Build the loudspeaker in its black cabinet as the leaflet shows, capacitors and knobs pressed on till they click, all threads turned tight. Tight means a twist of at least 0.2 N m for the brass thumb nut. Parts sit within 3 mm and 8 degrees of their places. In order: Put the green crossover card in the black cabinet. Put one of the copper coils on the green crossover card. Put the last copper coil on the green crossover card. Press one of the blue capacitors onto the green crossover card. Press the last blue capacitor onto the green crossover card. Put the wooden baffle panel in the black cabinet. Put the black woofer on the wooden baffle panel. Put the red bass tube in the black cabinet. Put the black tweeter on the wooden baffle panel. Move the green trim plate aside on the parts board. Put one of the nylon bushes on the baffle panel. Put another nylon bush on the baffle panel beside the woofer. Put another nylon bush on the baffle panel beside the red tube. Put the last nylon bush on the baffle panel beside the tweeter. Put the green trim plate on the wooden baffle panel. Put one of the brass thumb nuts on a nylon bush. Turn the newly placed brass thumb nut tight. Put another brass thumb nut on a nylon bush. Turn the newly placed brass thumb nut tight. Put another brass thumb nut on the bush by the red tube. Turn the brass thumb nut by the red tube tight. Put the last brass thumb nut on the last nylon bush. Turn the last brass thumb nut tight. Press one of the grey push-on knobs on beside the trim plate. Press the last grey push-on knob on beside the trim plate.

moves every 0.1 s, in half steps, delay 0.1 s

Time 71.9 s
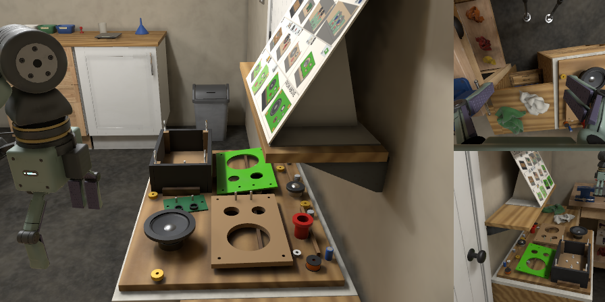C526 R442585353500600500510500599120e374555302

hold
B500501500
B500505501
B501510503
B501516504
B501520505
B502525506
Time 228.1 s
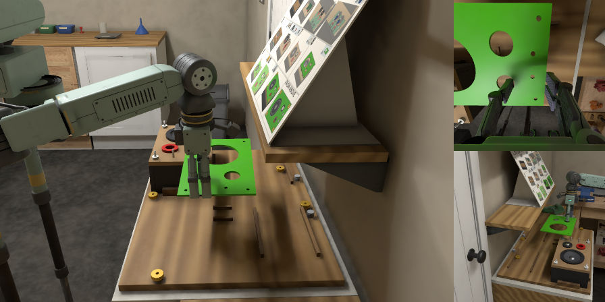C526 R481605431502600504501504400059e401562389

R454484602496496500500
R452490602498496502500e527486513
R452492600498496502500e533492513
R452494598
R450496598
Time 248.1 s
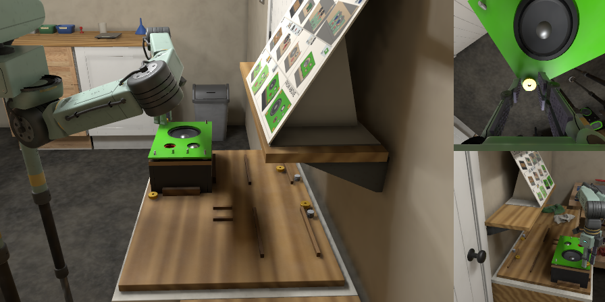C526 R446609533500600500463500407032e459559444

R500500500500388500500e508522508
R500500500500388500500
R500500500500390500500e500500502
R500500500500388500500e498494502
R500500500500390500500e496488498
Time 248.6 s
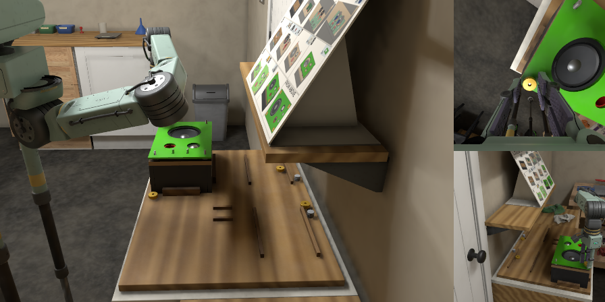C526 R446609533500600500560500420032e462565446

R500500500500390500500e502504502
R500500500500390500500e500500500
R500500500500388500500e502506502
R500500498500390500500e500500500
R500500500500390500500e498494498
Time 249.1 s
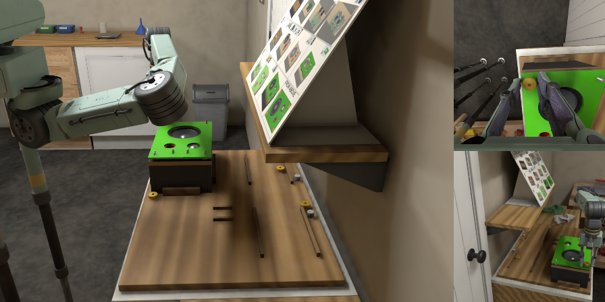C526 R446609533500600500598500518032e462565446

R500500500500388500500e500498498
R500500500500388500500e500500498
R500500500500388500500e502504500
R500500498500388500500e500502500
R500500500500390500500e500502500
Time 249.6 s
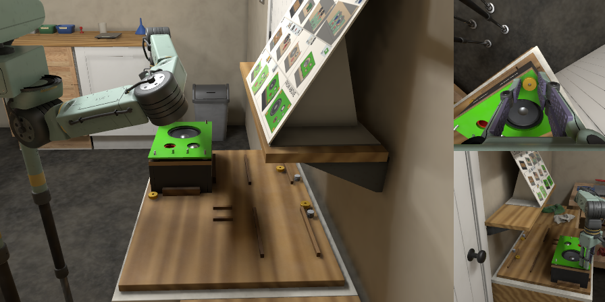C526 R446609533500600500545500589032e462565446

R500500500500388500500e496490498
R500500500500398500468e500500500
R500500500500438500500
R500502500500490500500
R502500500500548500500
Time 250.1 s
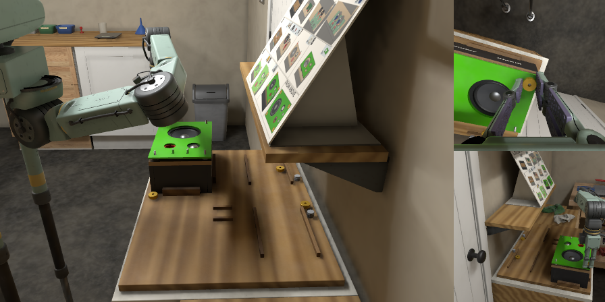C526 R446609533500600500471500596024e462565446

R502500500500590500500
R500500500500610500500
R500500500500612500500
R500500500500612500500e490476496
R500500498500614500500e500500500
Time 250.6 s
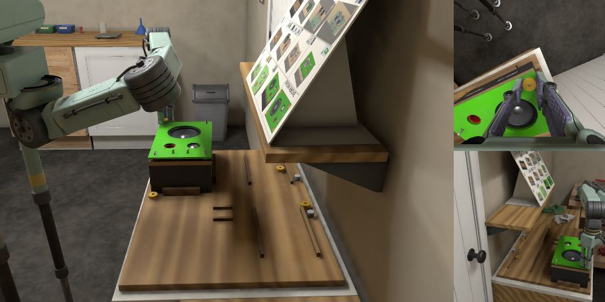C526 R446609533500600500550500587024e458556444

R500500498500612500500e500500500
R500500498500610500500e502506502
R500500498500612500500e500502502
R500500498500612500500e500502502
R500500498498612500500e502504502
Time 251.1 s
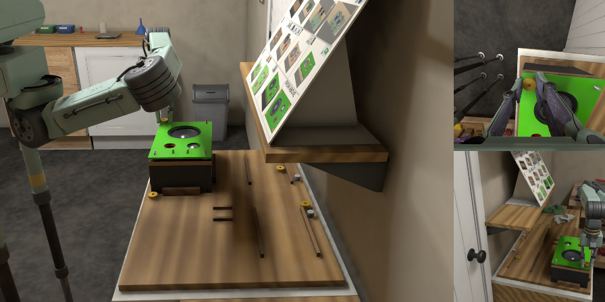C526 R446609533500600500600500502024e458556444

R500500498500610500500e500500502
R500500498500610500500e498496500
R500500500500612500500e496490500
R498500500500612500500e500500502
R498500500500612500500e500500502
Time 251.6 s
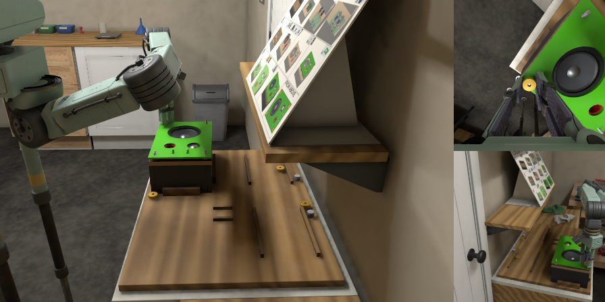C526 R446609533500600500554500416024e457556444

R498500500500612502500e502504502
R500500500500614502500e502504502
R500500500500610500500e500498500
R500500500500612500500e500500500
R500500500500612500500e496492498
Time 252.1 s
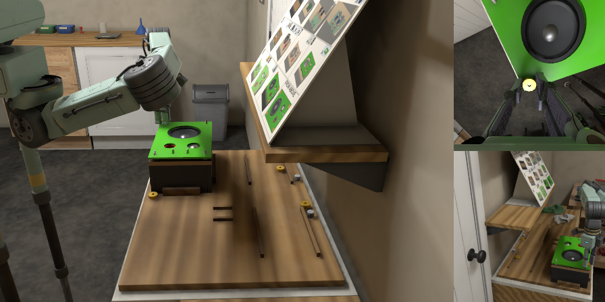C526 R446609533500600500447500415024e458556444

R500500500500602500500
R500500500500568500500
R500500500500526500500
hold
hold
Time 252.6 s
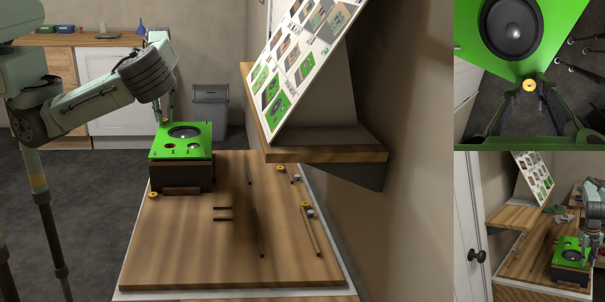C526 R446609533500600500413500450024e455551443

R500500502500494500510
R500500502500484500508e508514502
R500500500500448500500
R500500500500410500500
R500500500500392500500e524554509
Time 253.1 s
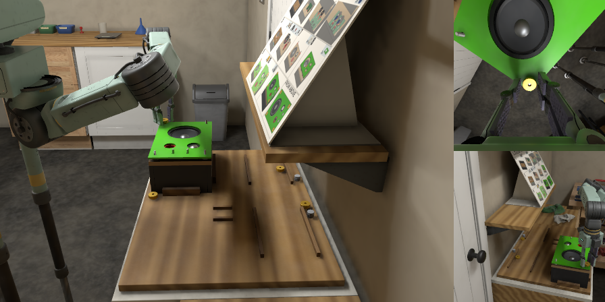C526 R446609533500600500429500430032e457554444

R500500500500388500500
R500502500500390500500
R500500500500388500500e506514506
R498500500500388500500e502504504
R500500500500388500500e498494500
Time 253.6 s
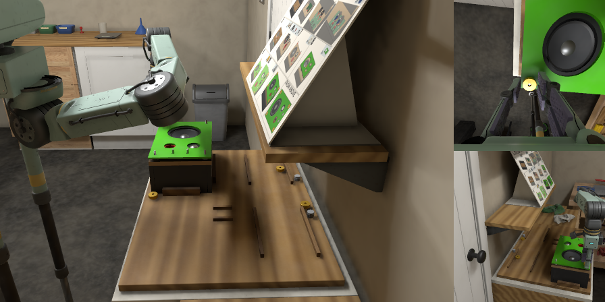C526 R446609533500600500523500403032e462565446

R500502500500388500500e498494500
R500500500500386500500e500500500
R498500500500386500500e500500500
R500500500500390500500e502506500
R500500498500388500500e500500500
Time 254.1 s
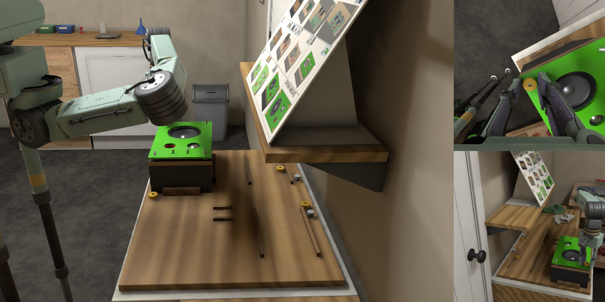C526 R446609533500600500598500478032e462565446

R500500498500388500500e500502500
R500500500500386500500e496490498
R500500500500388500500e500500502
R500500500500390500500e500498500
R500500500500388500500e504510502
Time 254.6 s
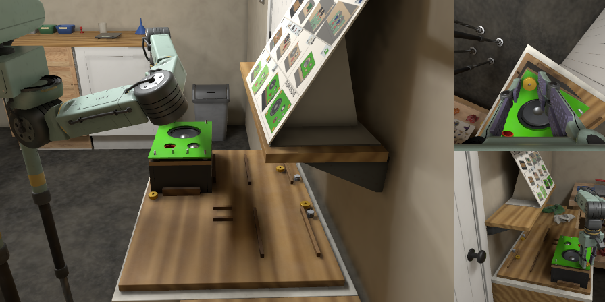C526 R446609533500600500570500572032e462565446

R500500500500388500500e500500500
R500500500500388500500e498496500
R502500500500386500500e496490498
R500500500500396500468
R500500500500436500500
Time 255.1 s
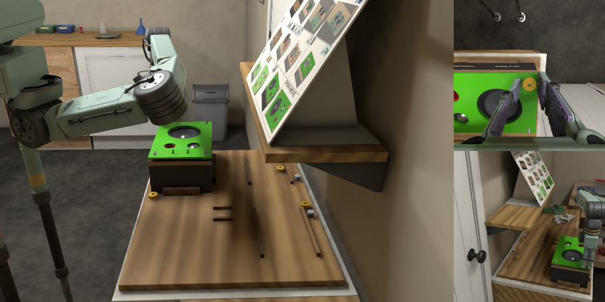C526 R446609533500600500486500599032e461565445

R500500500500490500500
R500500500500548500500
R500500500500590500500
R500500500500608500500
R500500500500612500500
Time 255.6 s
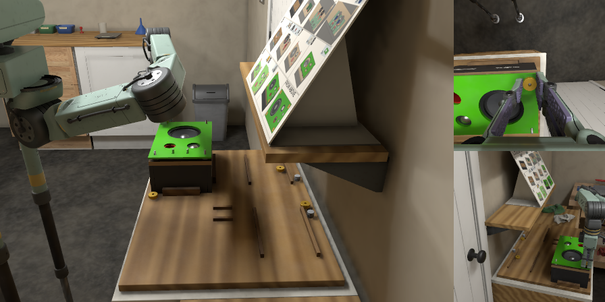C526 R446609533500600500511500599024e461563445

R500500500500612500500e486470495
R500500500500612500500e494486498
R500500500500612500500e500500502
R500500500500614500500e504508502
R500500500500614500500e500500502
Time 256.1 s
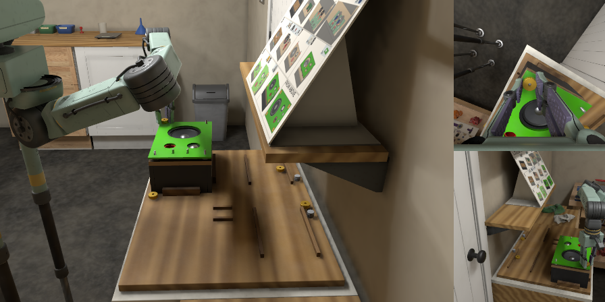C526 R446609533500600500591500542024e458556443

R500500500500610500500e502504502
R500500500500610500500e496494500
R500500500500614500500e500500502
R500500500500614500500e498496500
R502500500500614500500e500500502
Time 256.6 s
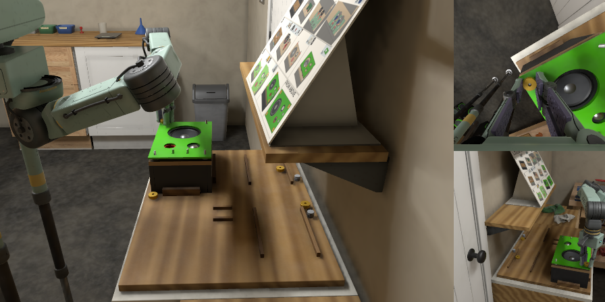C526 R446609533500600500578500437024e458556444

R502500500500612500500e502504502
R500500500500610500500e500500500
R500500500500614500500e502504502
R500500500500612500500e498494498
R500500498500612500500e500500500
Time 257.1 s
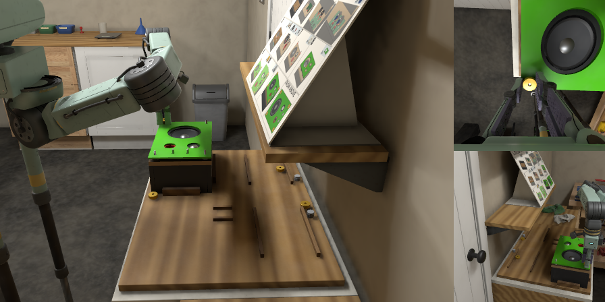C526 R446609533500600500497500400024e458556444

R500500498500612500500e494490498
R500500498500612500500e498496498
R500500498500604500500e496492498
R500500498500566500500
R500500500500526500500
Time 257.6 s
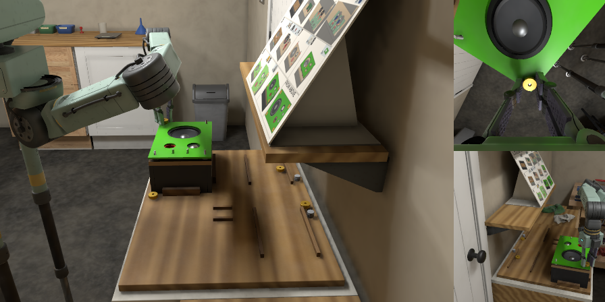C526 R446609533500600500416500445024e457555444

hold
R500500500500500500500
R500500498500500500510
R500500498500496500508
R500500500500484500500
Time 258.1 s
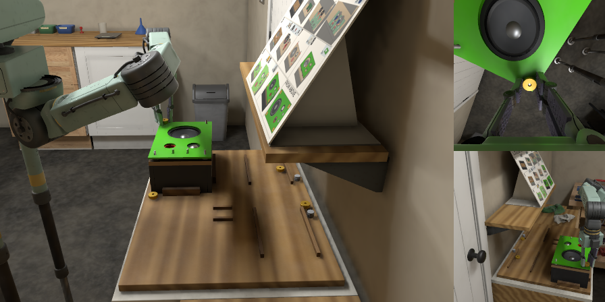C526 R446609533500600500414500449027e457554443

R500500502500448500500
R500500500500410500500
R500500500500392500500e522550511
R500500500500390500500
R498500500500386500500e510524508
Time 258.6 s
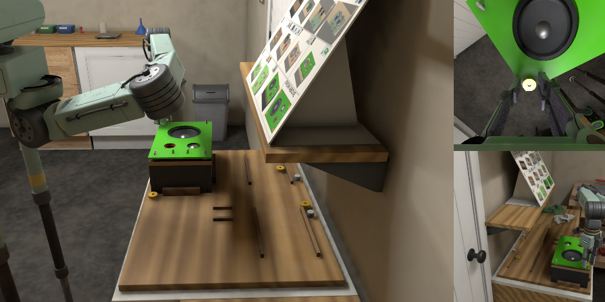C526 R446609533500600500463500407032e460561444

R500500500500388500500
R500500500500390500500e500500502
R500502500500388500500e500502502
R500500500500390500500e498494500
R498500500500388500500e502506502
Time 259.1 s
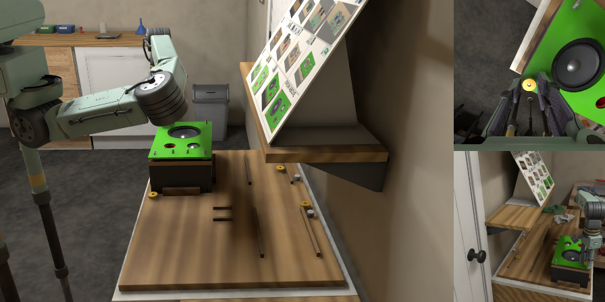C526 R446609533500600500560500420032e462565446

R500500500500388500500e498494500
R500500500500386500500e500500500
R500498498500388500500e498494498
R500500500500386500500e502504500
R500500500500388500500e500500500
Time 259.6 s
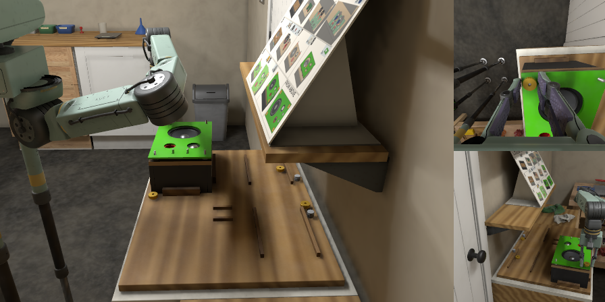C526 R446609533500600500600500510032e462565446

R500500500500388500500e502506500
R500500498500388500500e500502498
R500500500500388500500e498494498
R500500500500390500500e498496498
R500500500500388500500e500500500
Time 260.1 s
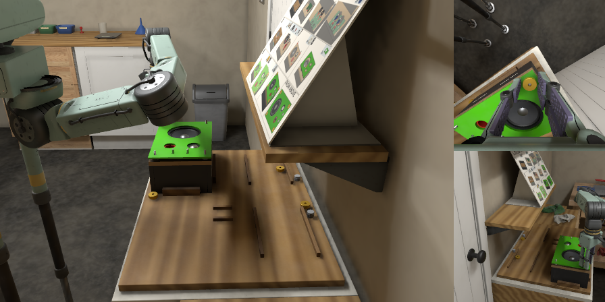C526 R446609533500600500544500590032e462565445

R500500500500388500500e502504500
R502500500500396500468e502504502
R500500500500438500500
R500502500500490500500e496492498
R500502500500546500500
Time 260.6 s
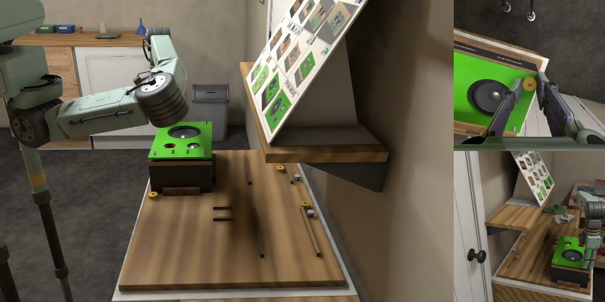C526 R446609533500600500468500595025e462566446

R500502500500588500500
R500502500500608500500
R500502500500612500500e486466495
R500502500500612500500e492482498
R500502500500612500500e502504502
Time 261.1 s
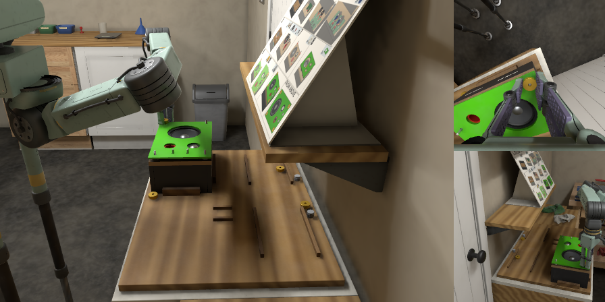C526 R446609533500600500549500587024e458557444

R500502500500612500500e498496500
R500502500500612500500e500500502
R500502500500614500500e498496500
R502502500500612500500e500502502
R502502500500610500500e502506502
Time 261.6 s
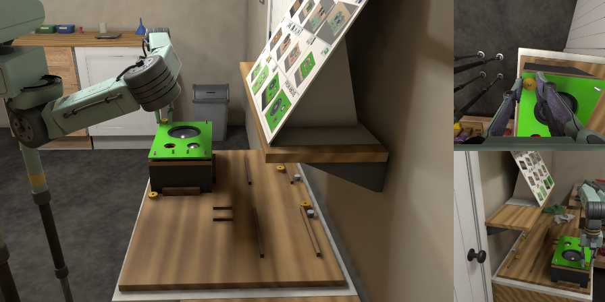C526 R446609533500600500600500494024e458556444

R502502500500612500500e500500500
R500502500500614500500e504506502
R500502500500612500500e498496500
R500502498500610500500e500500500
R500502498500612500500e498498498
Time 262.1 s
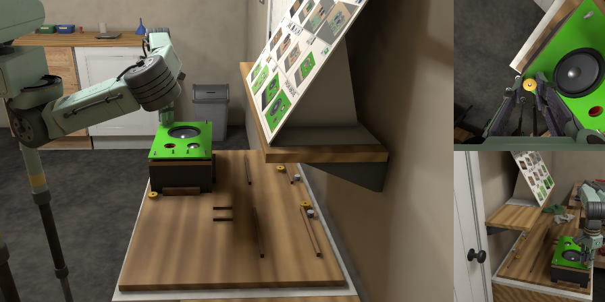C526 R446609533500600500555500417024e458556444

R500502498500610500500e500502500
R500502498500612500500e504510502
R500502498500614502500e500502500
R500502498500612502500e498498498
R500502498500612500500e496492498
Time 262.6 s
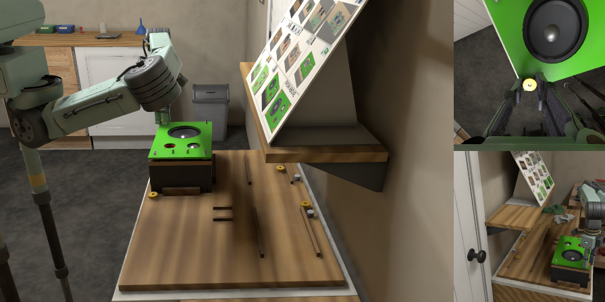C526 R446609533500600500459500409024e458556444

R500500498500604500500
R500500500500568500500
hold
R498500500500504500500
hold
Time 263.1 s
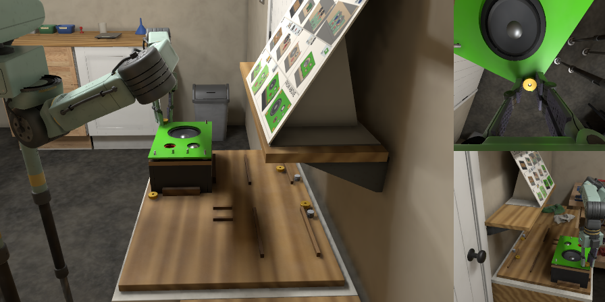C526 R447609533500600500414500448024e456552443

hold
R500500500500496500510
R500500500500484500508e508516502
R498500500500448500500
R500500500500412500500
R500500500500392500500
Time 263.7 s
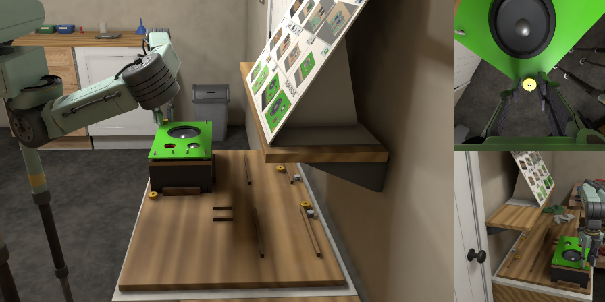C526 R446609533500600500430500428032e457555443

R500500500500390500500e523552513
R500500500500390500500
R500502500500388500500e506516508
R500502500500388500500e500500504
R500500500500390498500e498494502
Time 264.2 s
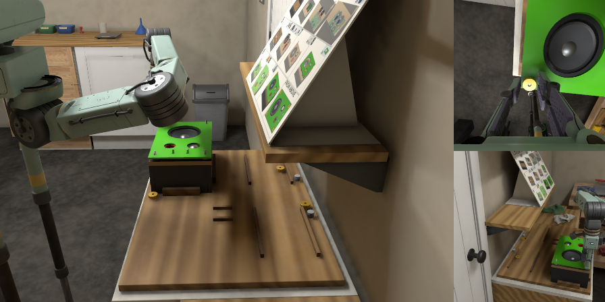C526 R446609533500600500524500403032e462565445

R500500500500390500500e498494500
R500500500500388500500e500500500
R498500500500388500500e500500500
R498500500500388500500e502504500
R500500498500388500500e500500500
